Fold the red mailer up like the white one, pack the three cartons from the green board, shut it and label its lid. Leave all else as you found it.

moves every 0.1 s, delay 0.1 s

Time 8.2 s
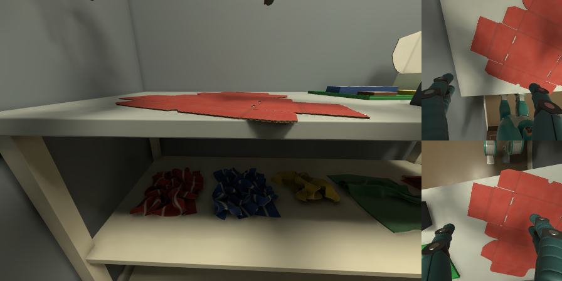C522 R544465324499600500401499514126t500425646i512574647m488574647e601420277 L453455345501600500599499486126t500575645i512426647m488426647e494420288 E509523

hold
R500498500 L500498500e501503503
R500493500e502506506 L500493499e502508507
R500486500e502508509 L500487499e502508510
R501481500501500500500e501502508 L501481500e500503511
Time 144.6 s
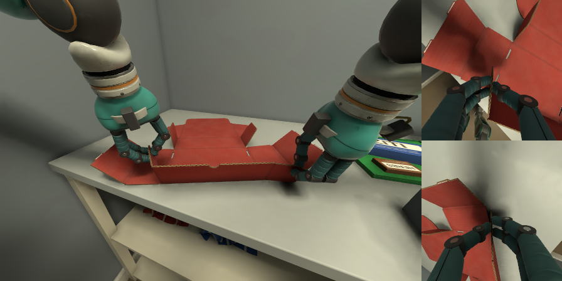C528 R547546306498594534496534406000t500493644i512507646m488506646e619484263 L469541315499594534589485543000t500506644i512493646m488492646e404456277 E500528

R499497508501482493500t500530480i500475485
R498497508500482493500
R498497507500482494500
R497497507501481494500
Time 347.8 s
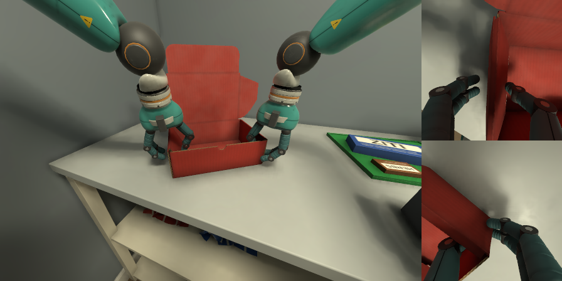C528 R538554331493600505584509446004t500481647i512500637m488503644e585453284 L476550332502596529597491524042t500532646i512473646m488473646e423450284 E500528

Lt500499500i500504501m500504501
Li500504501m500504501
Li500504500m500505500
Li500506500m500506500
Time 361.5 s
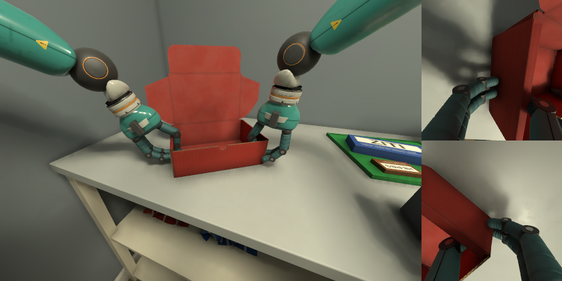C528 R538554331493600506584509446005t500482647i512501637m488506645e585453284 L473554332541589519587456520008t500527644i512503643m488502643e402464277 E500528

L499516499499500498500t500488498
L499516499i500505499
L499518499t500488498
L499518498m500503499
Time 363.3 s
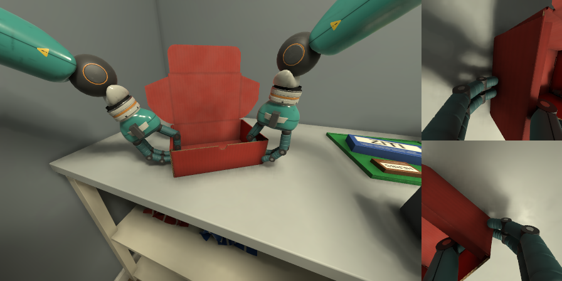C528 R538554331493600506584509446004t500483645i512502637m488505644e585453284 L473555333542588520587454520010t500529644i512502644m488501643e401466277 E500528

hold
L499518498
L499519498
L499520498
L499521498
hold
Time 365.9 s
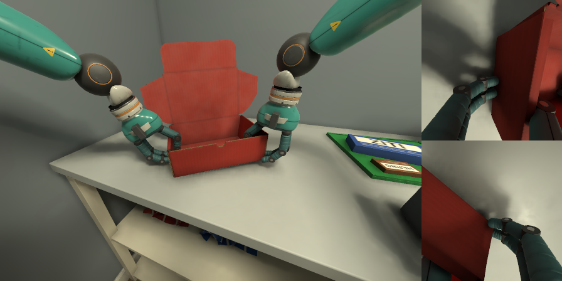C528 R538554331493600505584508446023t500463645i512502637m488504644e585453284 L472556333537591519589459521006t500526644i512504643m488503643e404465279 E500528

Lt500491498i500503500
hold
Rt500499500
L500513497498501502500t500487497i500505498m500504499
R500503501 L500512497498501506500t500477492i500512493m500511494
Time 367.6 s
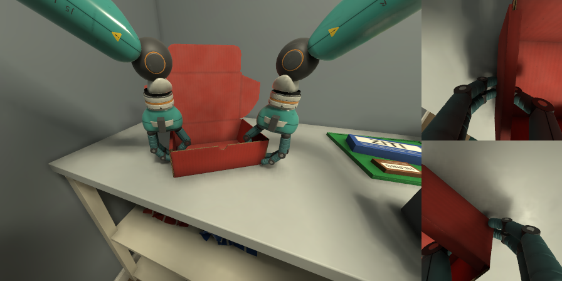C528 R538556331493600505584508446026t500460645i512502638m488504644e584454284 L473555332495599513598502521003t500523643i512503644m488503643e427456286 E500528

Rm500499500
hold
Rm500499501
Ri500517505m500515502
Rm500516503
Ri500520506m500517503
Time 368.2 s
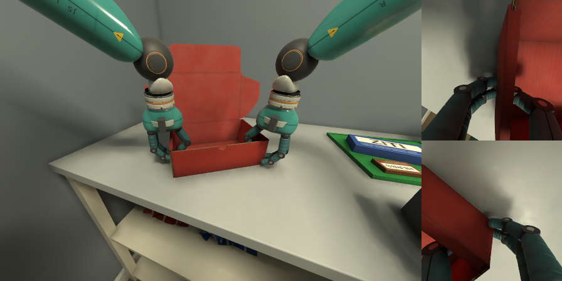C528 R538556331493600505584508446028t500460645i512504638m488506645e584454284 L473555332495599513598502521003t500523643i512503644m488503643e427456286 E500528

Ri500519503m500518502
Ri500518502m500518501
Ri500517500m500517500 Li500523484
Ri500517499m500517499
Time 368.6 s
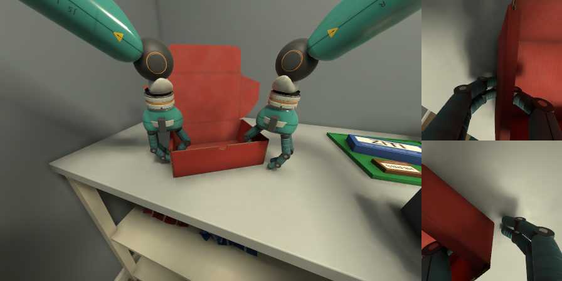C528 R538556331493600505584508446053t500460645i512530644m488530648e584454284 L473555332495599513598502521003t500523643i512503644m488503643e427456286 E500528

Ri500514498m500515498
Rm500517498
Ri500505499m500517496
Rm500505499
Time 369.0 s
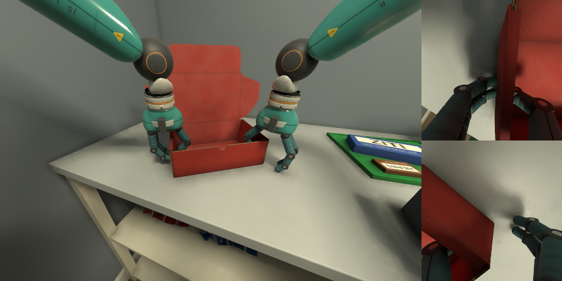C528 R538556331493600505584508446070t500460645i512545643m488548646e584454284 L473555332495599513598502521003t500523643i512503644m488503643e427456286 E500528

Rm500498500
Rm500494502 Lt500473489i500524483m500519488
R499500502500496499500m500495501 L499506498
R497497504500489497500 L499507498
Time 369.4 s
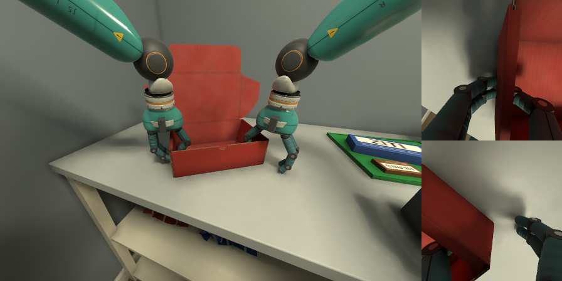C528 R538556331493600505584508446071t500460645i512547643m488550646e584454284 L473555332495599513598502521003t500523643i512503644m488503643e427456286 E500528

R495495505500484496500 L499508498
R495495505501483495500 L499509498
R496495505501483495500 L499510498
R495495505501483496500
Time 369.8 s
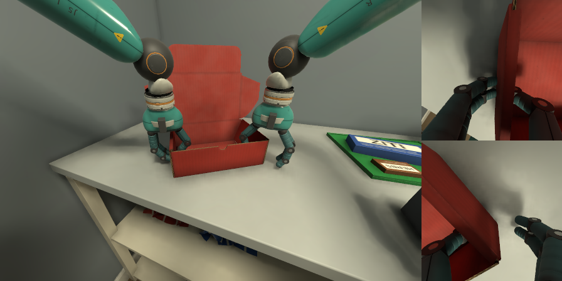C528 R536554332499600505594503467070t500460645i512547643m488548646e581455285 L473555333496599513598501521003t500523643i512503644m488503643e427457286 E500528

R495495506502483497500
R494495506502484499500 L499510498t500471487i500520487m500517489
R494495505503485500500
R494495504503485501500
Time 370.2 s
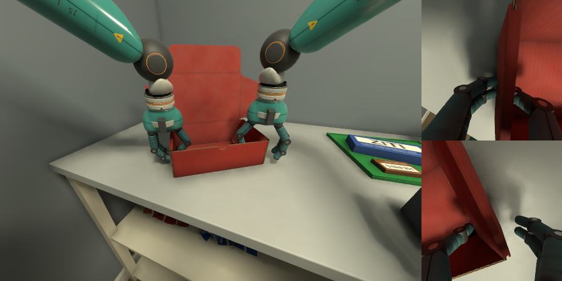C528 R534552335500600507600500492070t500460645i512547643m488548646e579454286 L473555333496599513598501521003t500523643i512503644m488503643e427457286 E500528

R494494504502485502500
R496494504501487504500
R497494504500490506500
R497494504499491508500
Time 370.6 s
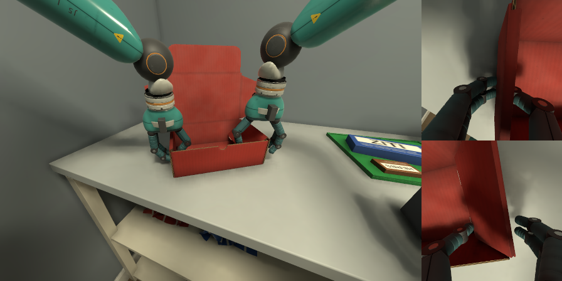C528 R532549336494599509599505513070t500460645i512547643m488548646e583455285 L473555333496599513598501521003t500523643i512503644m488503643e427457286 E500528

R498494504499492509500
R499495503498495510500
R500495502497498512500
R500495501497499513500
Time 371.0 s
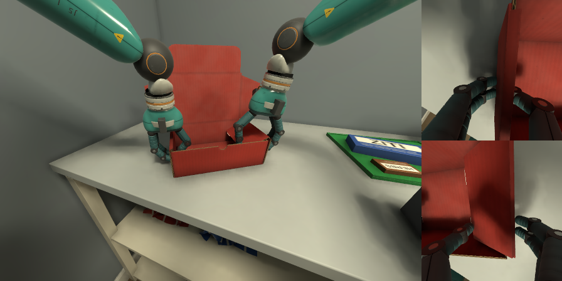C528 R530547337479598506596519522070t500460645i512547643m488548646e590459283 L473555333496599513598501521003t500523643i512503644m488503643e427457286 E500528

R502495501497500514500
R505495502497500514500
R507496503497500514500
R508497503497500514500
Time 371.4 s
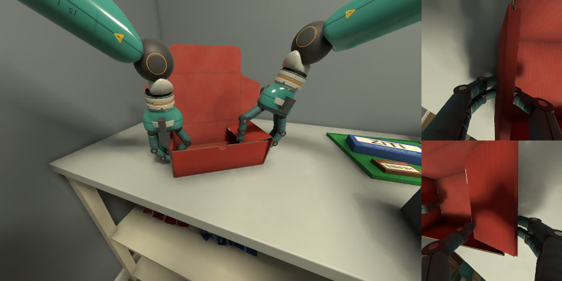C528 R531544337459591501589540521070t500460645i512547643m488548646e598465280 L473555333496599513598501521003t500523643i512503644m488503643e427457286 E500528

R510497503497500513500m500499500
R511496503497500513500
R512496503497501512500
R514495504497501511500
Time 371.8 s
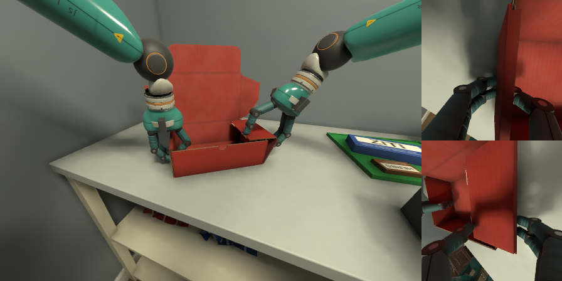C528 R535542338442581498580558519070t500460645i512547643m488548646e604472276 L473555333496599513598501521003t500523643i512503644m488503643e427457286 E500528

R515494504498500509500
R515492504498500506500
R513489504499500501500
R511484504501500494500
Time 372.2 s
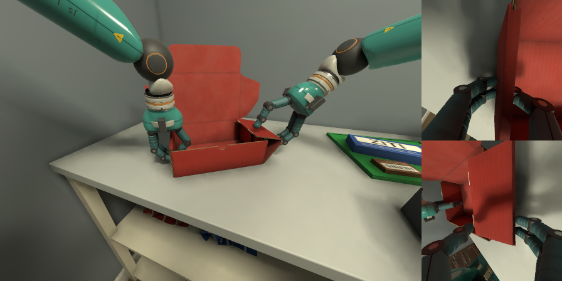C528 R541538339433574495573567516070t500460645i512547643m488547646e607474275 L473555333496599513598501521003t500523643i512503644m488503643e427457286 E500528

R511481503502500489500i500500501e501472500
R511479503503500488500i500500502
R508484503502500491500i500500503
R504494502501500495500i500500503
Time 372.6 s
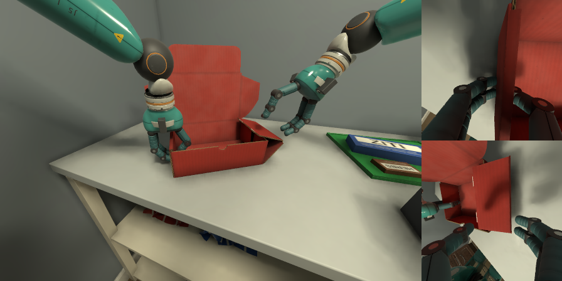C528 R546530340444583499581555519070t500460645i512547644m488547646e607463274 L473555333496599513598501521003t500523643i512503644m488503643e427457286 E500528

R501500501i500500502
R500501501
Rm500500501
hold
hold
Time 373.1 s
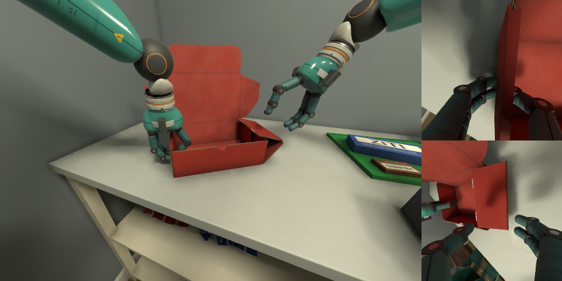C528 R547529340446584499583553519070t500460645i512548646m488547647e607463274 L473555333496599513598501521003t500523643i512503644m488503643e427457286 E500528

R499501502
hold
hold
hold
R494499504502500496500t500508500i500491500m500493499
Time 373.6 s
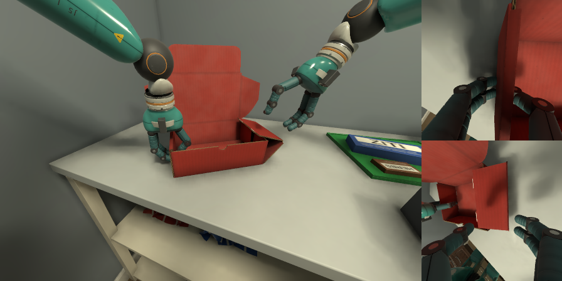C528 R547529341446584499583553519070t500460645i512548646m488547647e607463274 L473555333496599513598501521003t500523643i512503644m488503643e427457286 E500528

R487497506504501493500t500512500i500487500m500489499
R484495507506501491500t500512500m500489499
R485496507506501491500t500512500i500488500m500488500
R486497507505501491500t500505500i500488500m500488500
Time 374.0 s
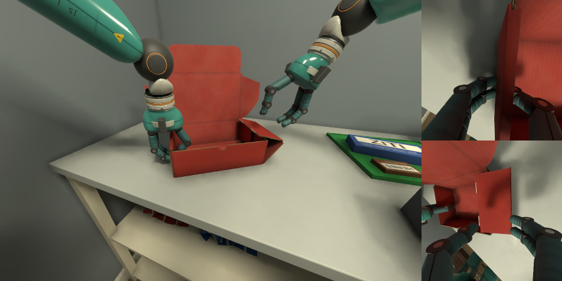C528 R542528343456589505588542521049t500471646i512536646m488537646e603458276 L473555333496599513598501521003t500523643i512503644m488503643e427457286 E500528

R486497507505502491500t500505500i500488500m500488500
R485496506506502491500t500504500i500489500m500488500
R485497506506501492500t500505499i500499500m500498500
R490498505504500494500t500517495i500491498m500491498
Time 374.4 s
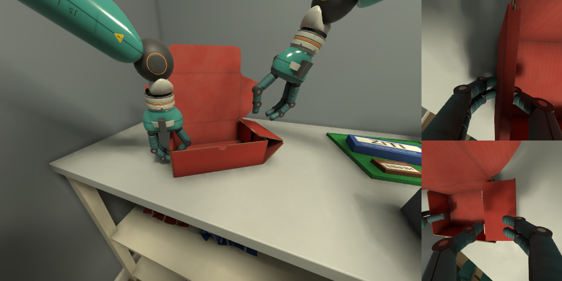C528 R536526345468594514593528522029t500478645i512523646m488524646e596452279 L473555333496599513598501521003t500523643i512503644m488503643e427457286 E500528

R495499503502500497500t500501500i500499500m500499500
R497500502501501498500t500509497i500491498m500491498
R497501502501501498500t500492502i500500501m500499501
R497500502501500498500t500494502
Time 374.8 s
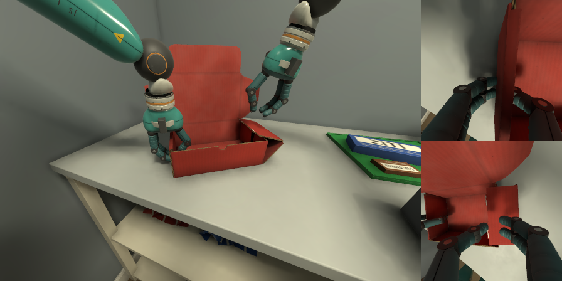C528 R534526346473595517595523522016t500486643i512519645m488519645e594450280 L473555333496599513598501521003t500523643i512503644m488503643e427457286 E500528

R497500502
R497500502500500498500
R497500502501500498500
R497500502
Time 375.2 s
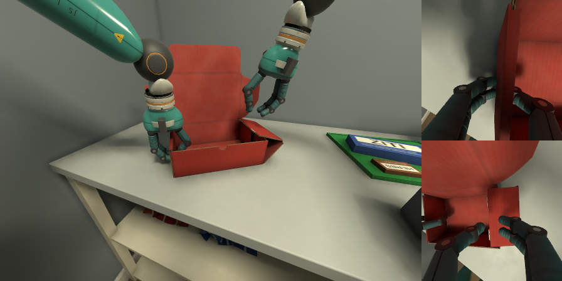C528 R532526347476595518595520522023t500479646i512520646m488520646e592449280 L473555333496599513598501521003t500523643i512503644m488503643e427457286 E500528

R497501501501500499500
R497501502501501498500
R497501502501500498500
R497501502501500498500
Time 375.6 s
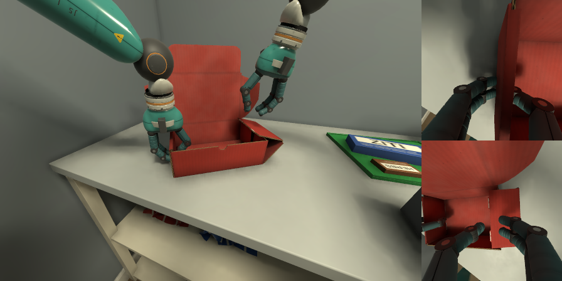C528 R531526347478595520596517522023t500479646i512520646m488520646e591449281 L473555333496599513598501521003t500523643i512503644m488503643e427457286 E500528

R497501501
R497501501501500498500
R497501502
R497500502501500498500
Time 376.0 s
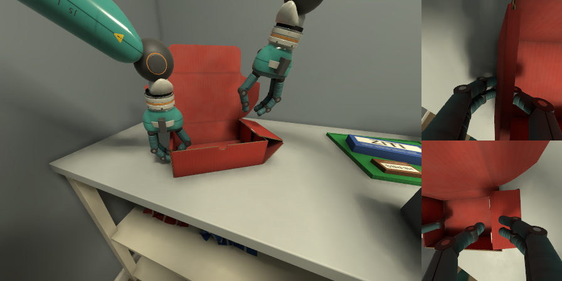C528 R530526348481596522596514523023t500479646i512520646m488520646e589448281 L473555333496599513598501521003t500523643i512503644m488503643e427457286 E500528

R497501502
R497501501501500498500
R497502501
R497501502501500498500
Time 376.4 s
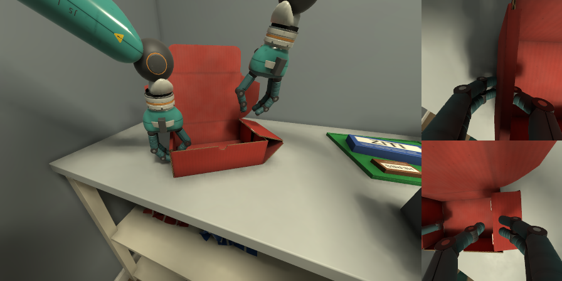C528 R529526348483596523597512523023t500479646i512520646m488520646e587447282 L473555333496599513598501521003t500523643i512503644m488503643e427457286 E500528

R497501502501500498500
R497501501501500498500e494495501
R497501501
R497501502501500499500
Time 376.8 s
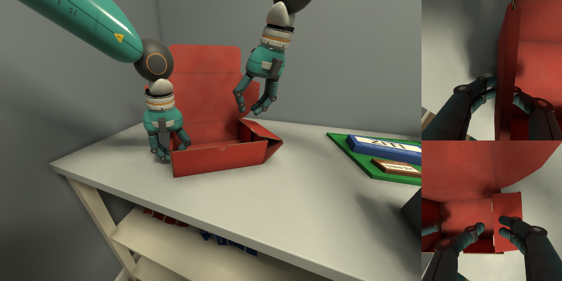C528 R528526348486596525597508523023t500479646i512520646m488520646e585446282 L473555333496599513598501521003t500523643i512503644m488503643e427457286 E500528

R497501502501500498500
R496502501501500498500
R496502501501500498500
R497502501501500498500
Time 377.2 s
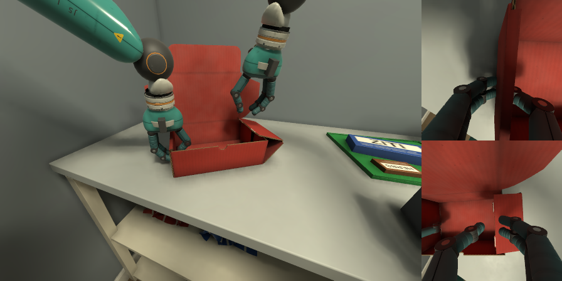C528 R527526348488596526597506523023t500479646i512520646m488520646e583445283 L473555333496599513598501521003t500523643i512503644m488503643e427457286 E500528

R497502502
R497502502501500498500
R496502501502500497500
R493502501502500497500
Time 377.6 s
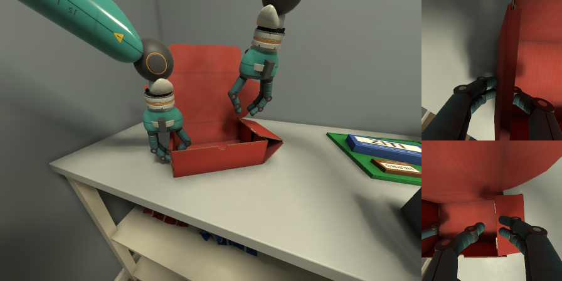C528 R526527349491596528597502523023t500479646i512520646m488520646e581445283 L473555333496599513598501521003t500523643i512503644m488503643e427457286 E500528

R492503502502500496500
R492503502503500495500
R492504501503500496500
R492504502503500496500
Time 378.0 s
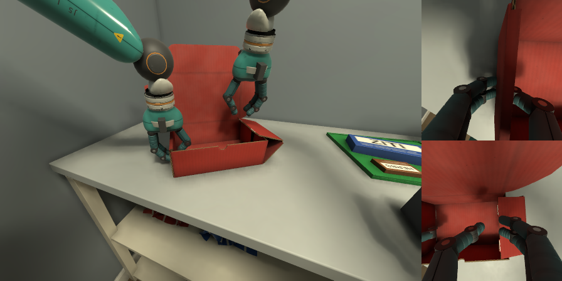C528 R522528349497595532597495523023t500479646i512520646m488520646e575444284 L473555333496599513598501521003t500523643i512503644m488503643e427457286 E500528

R492504502502500495500
R493503502502500496500
R494503501502500497500
R497502501
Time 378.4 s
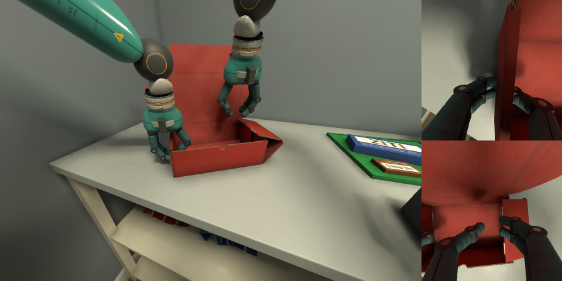C528 R520529350502593535597489523023t500479646i512520646m488520646e570444285 L473555333496599513598501521003t500523643i512503644m488503643e427457286 E500528

hold
R500501501
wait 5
R501501501
hold
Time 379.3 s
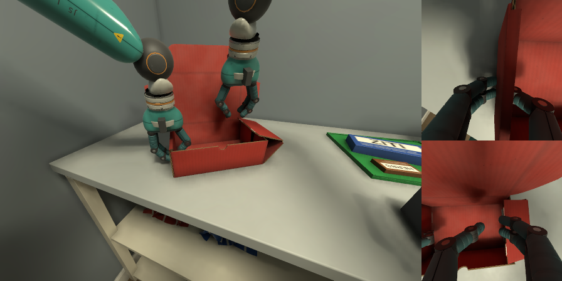C528 R519529349503593536597488523023t500479646i512520646m488520646e570444285 L473555333496599513598501521003t500523643i512503644m488503643e427457286 E500528

hold
hold
R498502501500500499500
R497502501501500498500
R497502501501500498500
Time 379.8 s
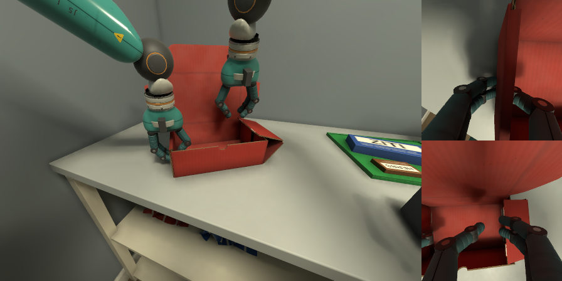C528 R519529349504593537596487523023t500479646i512520646m488520646e569444285 L473555333496599513598501521003t500523643i512503644m488503643e427457286 E500528

R497502501
R497503501501500499500
R497503501501500498500
R497502501
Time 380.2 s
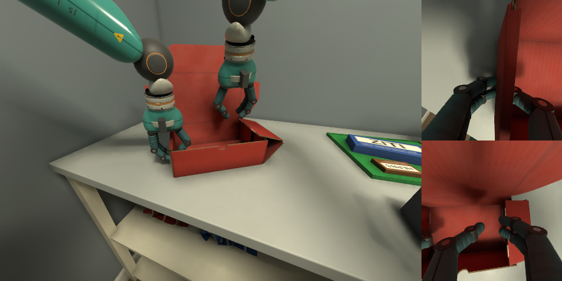C528 R518530349507592538596484522023t500479646i512520646m488520646e567444285 L473555333496599513598501521003t500523643i512503644m488503643e427457286 E500528

R498502502501500499500
R498502502501500499500
R498502501
R498502501500500498500
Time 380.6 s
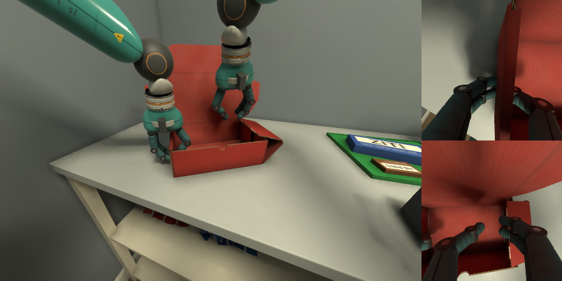C528 R517531350508592539596482522023t500479646i512520646m488520646e565444285 L473555333496599513598501521003t500523643i512503644m488503643e427457286 E500528

R498503501501500498500
R497503502
R498503501501500499500
R498503501
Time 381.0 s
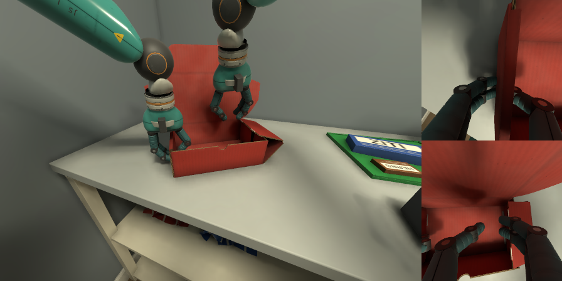C528 R516531350510591540596480522023t500479646i512520646m488520646e564445286 L473555333496599513598501521003t500523643i512503644m488503643e427457286 E500528

R498504501500500499500
R498505502500500498500
R498505502501500498500
R499505501
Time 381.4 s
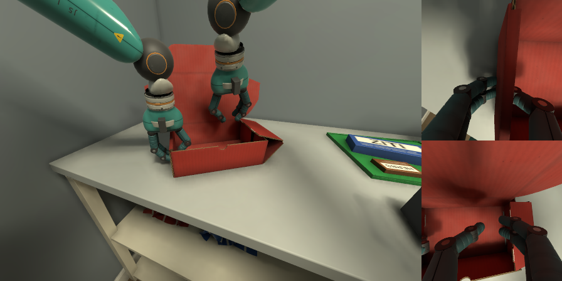C528 R515533350512591541595478522023t500479646i512520646m488520646e562445286 L473555333496599513598501521003t500523643i512503644m488503643e427457286 E500528

R499505501
R499506501500500499500
R499506501
R499506502501500499500
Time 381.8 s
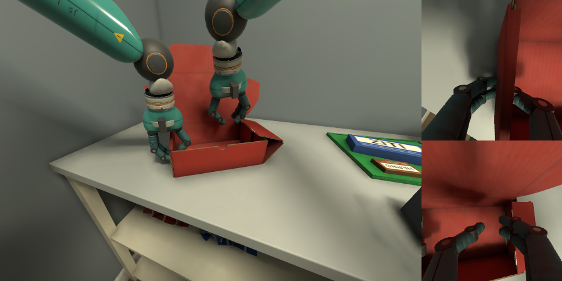C528 R515535350513590541595476522023t500479646i512520646m488520646e560447286 L473555333496599513598501521003t500523643i512503644m488503643e427457286 E500528

R499507502
R499510502501500499500
R500512502
R500513502500499499500e494505501
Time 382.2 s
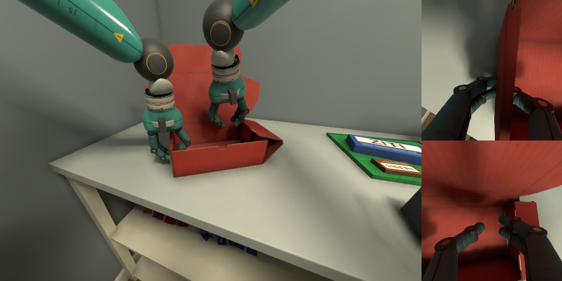C528 R515539351514589543594475521023t500479646i512520646m488520646e558449287 L473555333496599513598501521003t500523643i512503644m488503643e427457286 E500528

R500512502
R500507502501500499500
hold
R499501501500500500500
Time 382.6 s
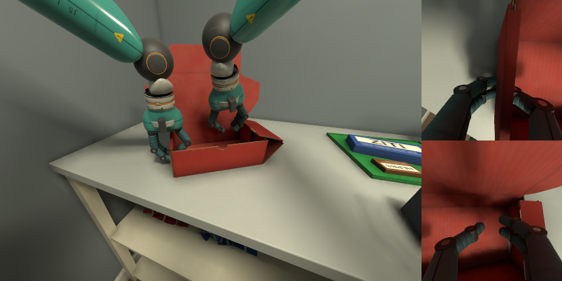C528 R515542351515589544594474521023t500479646i512520646m488520646e557450287 L473555333496599513598501521003t500523643i512503644m488503643e427457286 E500528

hold
R501501501
R505501501
R510500502
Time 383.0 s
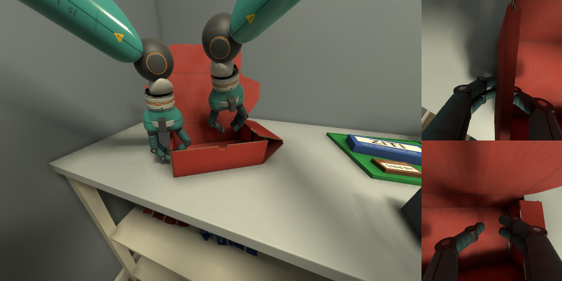C528 R516542351515589544594474522023t500479646i512520646m488520646e557450287 L473555333496599513598501521003t500523643i512503644m488503643e427457286 E500528

R512499503
R513497504499500501500
R514495504499500502500
R515495504500500502500
